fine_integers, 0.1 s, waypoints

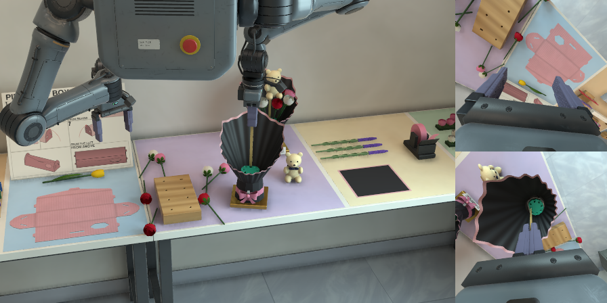R 306 -215 279, 1 0 -100, -99 12 -1, 3. L 255 212 262, 0 0 -100, -64 77 0, 94. Base. Camera -1530 -168 1227, 87 1 -50, 2 -100 1
30557,-21476,27938,-20799,23440,-29,324,25466,21162,26208,-10697,29520,-26,9400,0,0,0

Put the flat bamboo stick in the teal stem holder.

30469,-21488,26309,-21347,23033,67,0,25496,21193,26246,-10696,29520,-27,9400,22,44,6
